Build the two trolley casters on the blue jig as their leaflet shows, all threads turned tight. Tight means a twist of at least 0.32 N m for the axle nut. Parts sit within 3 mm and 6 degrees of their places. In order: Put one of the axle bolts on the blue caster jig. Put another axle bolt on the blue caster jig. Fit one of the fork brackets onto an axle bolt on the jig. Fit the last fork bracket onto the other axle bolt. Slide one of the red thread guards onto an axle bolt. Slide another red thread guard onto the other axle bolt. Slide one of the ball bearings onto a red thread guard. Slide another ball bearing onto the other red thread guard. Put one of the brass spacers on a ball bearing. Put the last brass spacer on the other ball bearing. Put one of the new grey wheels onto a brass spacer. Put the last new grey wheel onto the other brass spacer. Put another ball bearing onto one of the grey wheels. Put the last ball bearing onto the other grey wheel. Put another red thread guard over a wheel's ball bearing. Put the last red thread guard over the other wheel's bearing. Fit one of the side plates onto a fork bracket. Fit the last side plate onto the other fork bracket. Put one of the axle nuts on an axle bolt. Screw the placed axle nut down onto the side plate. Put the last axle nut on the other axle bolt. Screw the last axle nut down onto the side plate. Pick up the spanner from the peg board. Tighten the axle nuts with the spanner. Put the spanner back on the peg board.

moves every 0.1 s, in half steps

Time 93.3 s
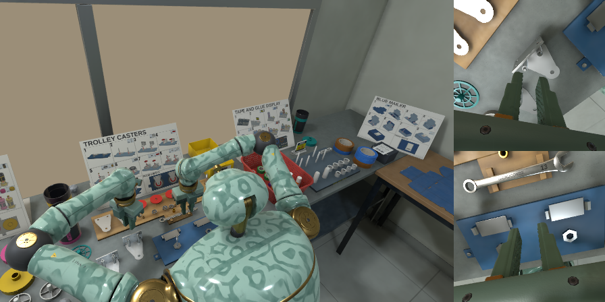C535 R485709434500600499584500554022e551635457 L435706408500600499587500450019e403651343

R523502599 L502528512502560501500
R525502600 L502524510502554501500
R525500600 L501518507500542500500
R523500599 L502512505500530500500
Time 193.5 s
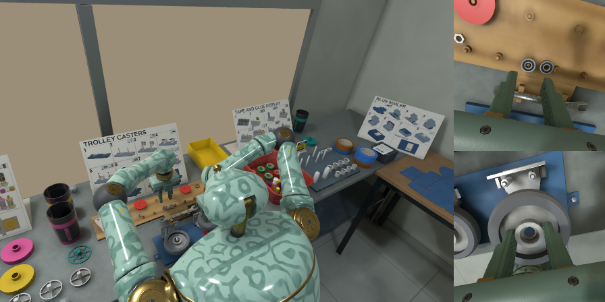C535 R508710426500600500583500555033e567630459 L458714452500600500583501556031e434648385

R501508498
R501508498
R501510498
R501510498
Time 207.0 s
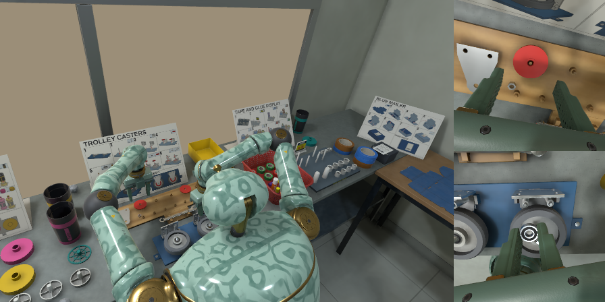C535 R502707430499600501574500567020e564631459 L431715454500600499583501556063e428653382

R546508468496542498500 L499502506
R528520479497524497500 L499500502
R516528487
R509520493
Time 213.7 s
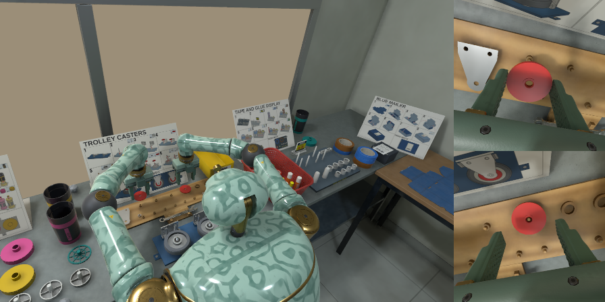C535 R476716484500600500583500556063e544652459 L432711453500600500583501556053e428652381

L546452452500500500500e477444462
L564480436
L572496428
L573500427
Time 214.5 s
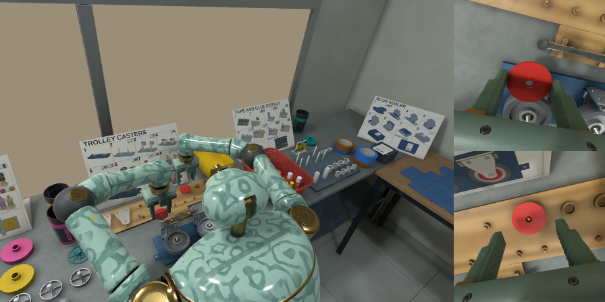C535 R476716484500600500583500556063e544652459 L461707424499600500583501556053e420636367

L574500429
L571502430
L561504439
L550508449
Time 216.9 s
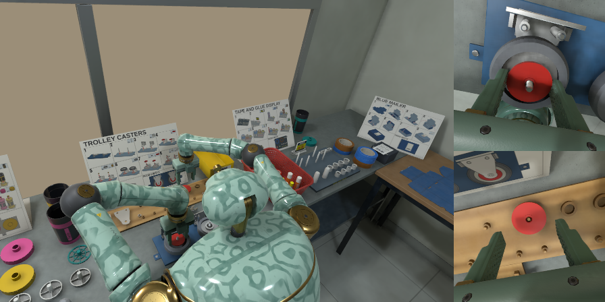C535 R476716484500600500583500556063e544652459 L478719407500600500583500556053e423635370

hold
R501516498 L501500498500500500510
R501532498 L501498498500500500507
R501540498 L500482500
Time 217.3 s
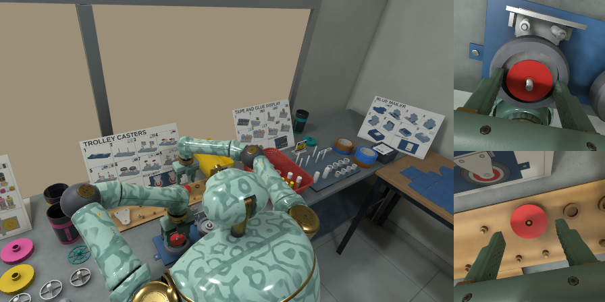C535 R476721484500600500583500556063e543654459 L479719407500600499583501556060e423635370

R501540498 L497462501
R501536498 L483446508500500500505
R501530498 L466442518
R501518498 L441464531
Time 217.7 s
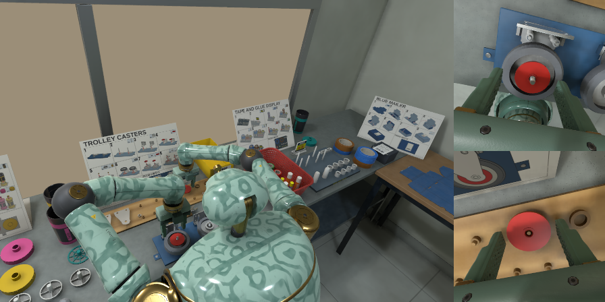C535 R476729483500600500583500556063e543658460 L473708410500600500583500556065e422630365

R500506500500500500460 L423490543
R500500500500500500460 L412502547
R501498498500500500460 L412504547
R501498498500500500490 L412504547
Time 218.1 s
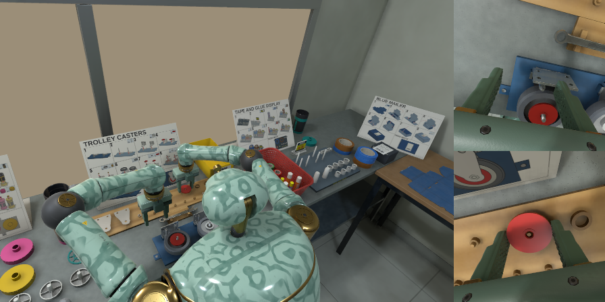C535 R476729483500600500583500556053e543659460 L454708420500600499583500556065e417635361

R500498500500500500490 L414504548
R500498500500500500490 L412506547
L412506547
L412506547
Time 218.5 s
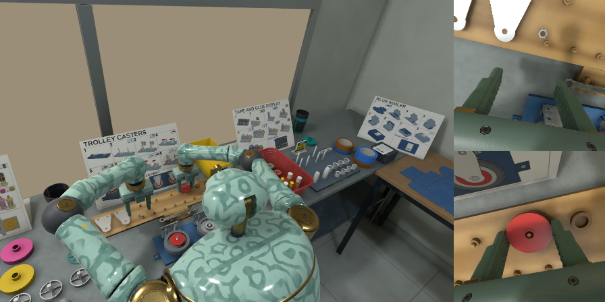C535 R476729484500600500583500556053e543659460 L435709431500600499583500556065e414642362

L414512548
L420520544
L428526541
L445526531
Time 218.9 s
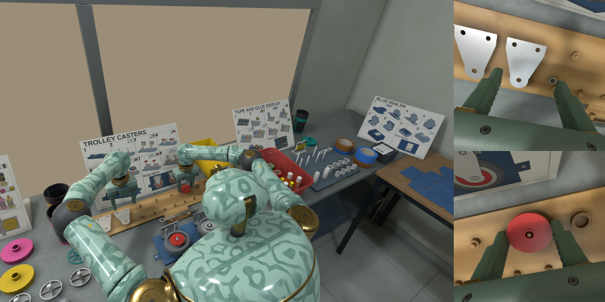C535 R476729484500600500583500556053e543659460 L418713440501600499583500556065e416649368

L465520520
L483510510
hold
hold
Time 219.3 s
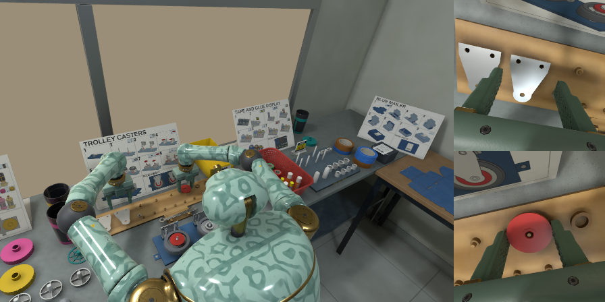C535 R476729484500600500583500556053e543659460 L415715442500600499583501556065e417652370

hold
R501482498
R501462498
R503438499
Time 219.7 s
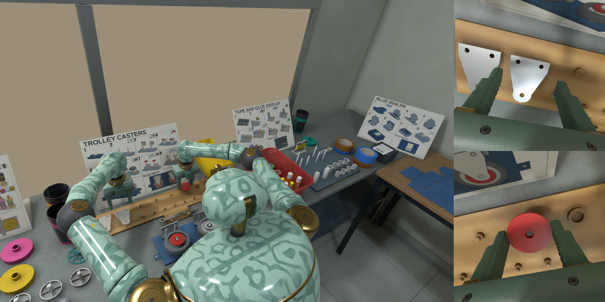C535 R476723483500600500583500556053e543657460 L415715442500600499583501556065e417652370

R505422493e506452496
R515420474e527440498
R529430447
R543458425
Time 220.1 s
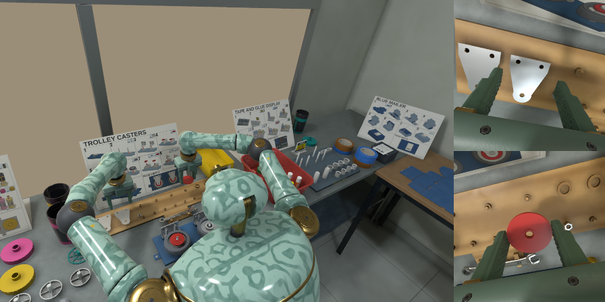C535 R480708476499600501583500556053e549645460 L415715442500600499583501556065e417653370

R552486409
R555500402
R554502404
R554502404
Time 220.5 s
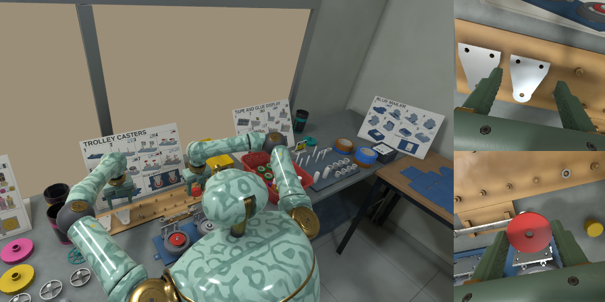C535 R492707456500600501583500556053e561637461 L415715442500600499583501556065e417653370

R557502402
R555504402
R554504404
R548504412
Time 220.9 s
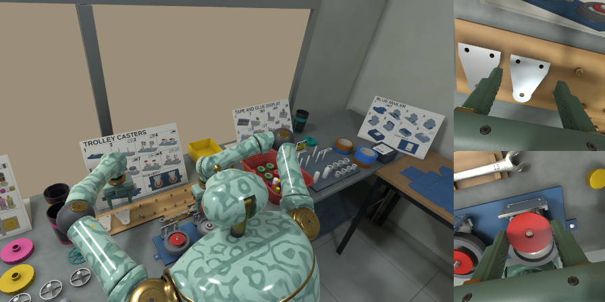C535 R503708435500600501583500556053e567632459 L415715442500600499583501556065e417653370

R542508427
R527520451
R514528473
R505520489
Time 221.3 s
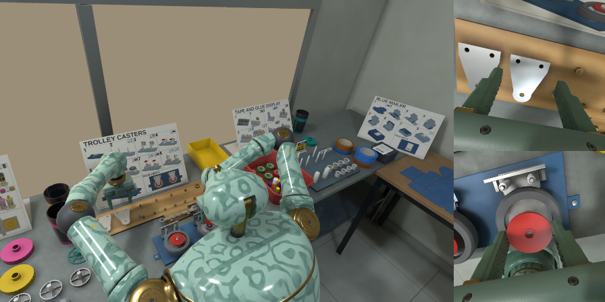C535 R508712426501600500583499556053e567630459 L415715442500600499583501556065e417653370

R502506496499500502500
R501500498
hold
hold
R501504498
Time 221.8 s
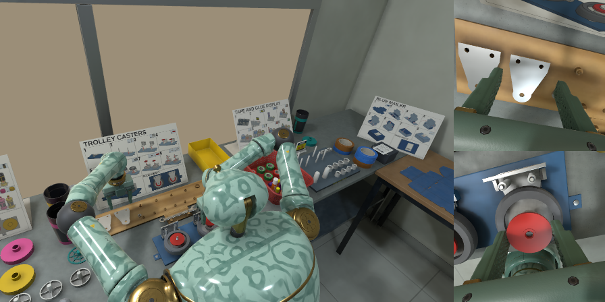C535 R508713426500600500583500556053e567631459 L415715442500600499583501556065e417652370

R502508496
R501510498
R501510498
R501510498
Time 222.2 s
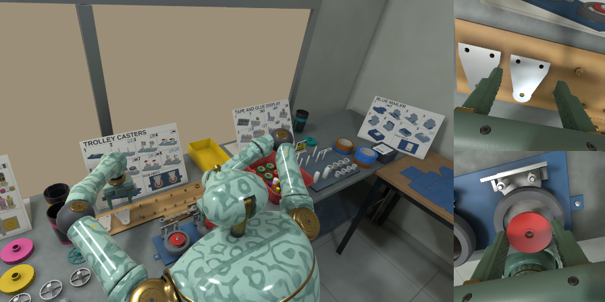C535 R508715426500600500583500556053e566632460 L415715442500600499583501556065e417653370

R501510498
R500510500
R500512500
R501512498
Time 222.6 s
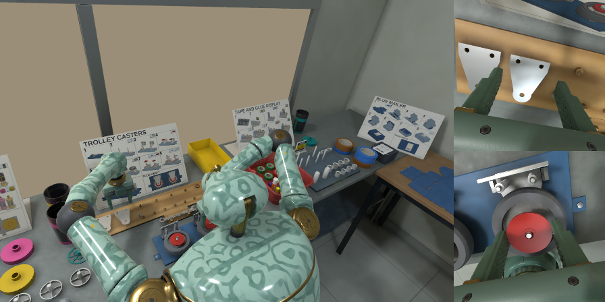C535 R508717426500600500583500556053e565634460 L415715442500600499583501556065e417652370

R501510498
R501508498
R500508500
hold
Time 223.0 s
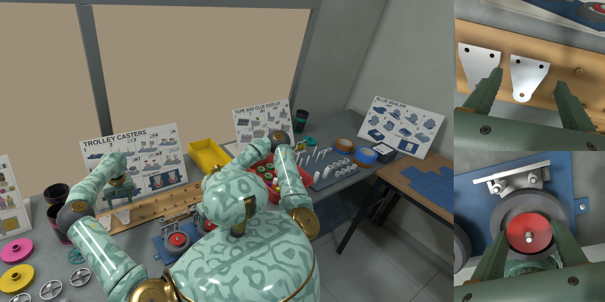C535 R508719426500600500583500556053e564635461 L415715442500600499583501556065e417652370

hold
R500500500
hold
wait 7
R500500500500500500510 L500516500
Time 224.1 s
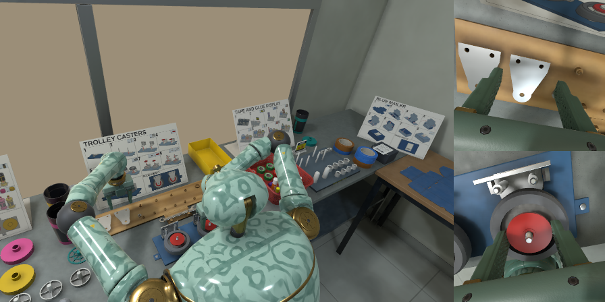C535 R508719426500600500583500556053e564635461 L415715442500600499583501556065e417653370

R501496498500500500507 L500532500
R501482498 L501540498
R501464498 L499538497
R502438501 L501536498
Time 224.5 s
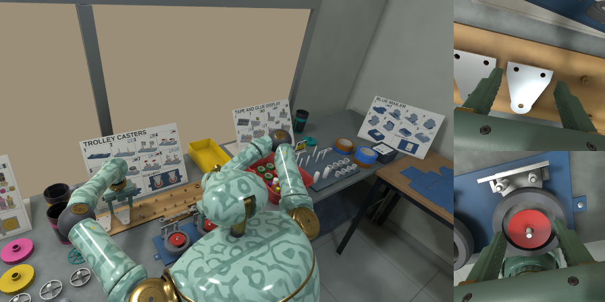C535 R508716426500600500583500556060e566633460 L415723442500600499583501556065e416657370

R508422508 L500530500
R521428533 L501518498
R536446559 L501504498500502500460
R546462576 L502498501500502500460
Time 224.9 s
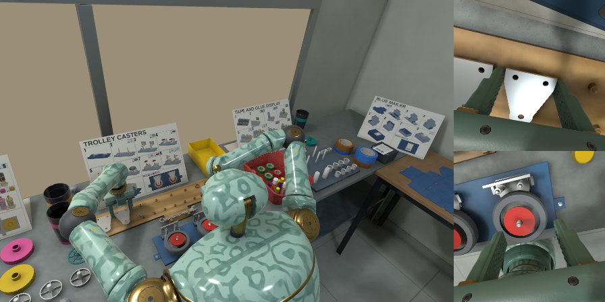C535 R512701433499600500583501556060e578627458 L415728442500600499583501555059e416660371

R550472582 L502498501500500500490
R551474585 L501498498502500501490
R549476584 L501498498502500501490
R549478579
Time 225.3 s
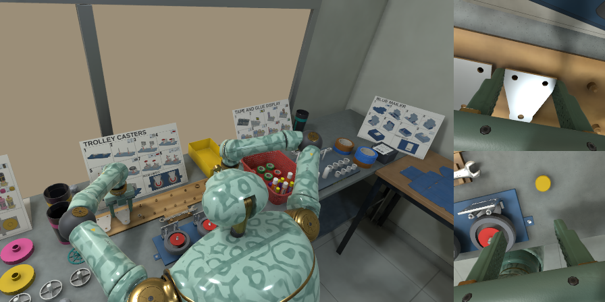C535 R522695451499600499583501556060e594631458 L415728442499600500584500555060e416659370

R547480574501500498462
R537484557
R525488539
R511494520
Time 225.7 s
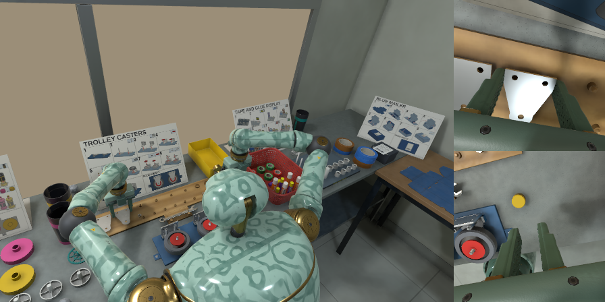C535 R530692463499600499583501556022e602634457 L415728442500600500584500555060e416659370

R504498506
hold
hold
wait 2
L500484500
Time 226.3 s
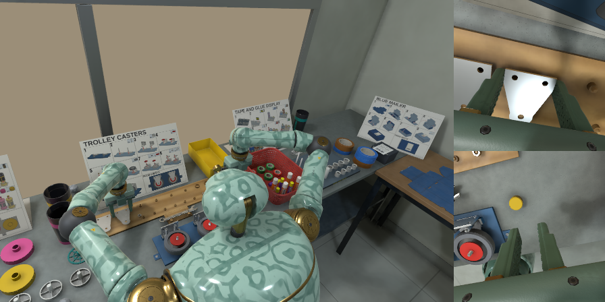C535 R531692464500600499583501556022e603634457 L415728442500600500584500555060e416659370

L500466500
L500444500
L503430497
L522422494
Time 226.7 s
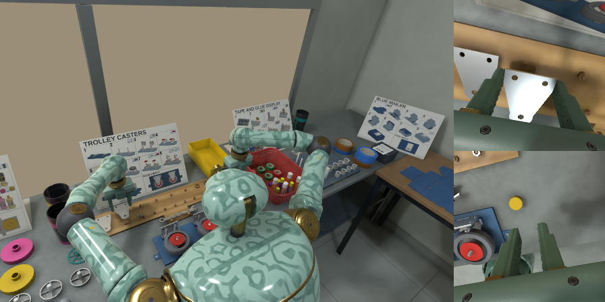C535 R530692464500600500583501556022e603634457 L415717442499600500584500555060e416654369

L548428490
L574454486498500499500e509452493
L593482481e510464498
L600496480
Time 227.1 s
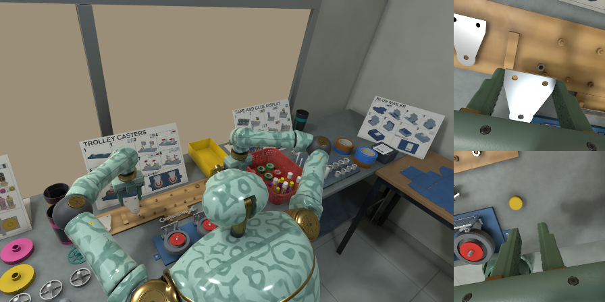C535 R531692464500600499583501556022e602634457 L429707439499600500583501555060e417645368

L602498480
L603500479
L603500479
L603500479
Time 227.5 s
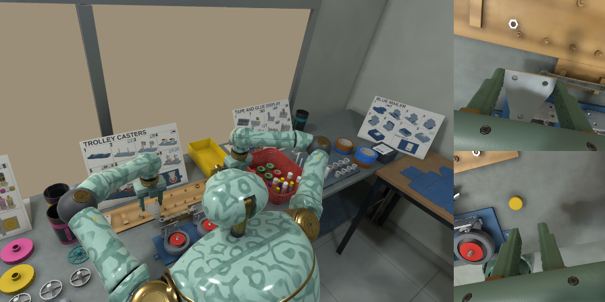C535 R531692464500600499583501556022e602634457 L451707435499600500583501555060e421640370

L604500479
L603500479
L600500480
L600500480
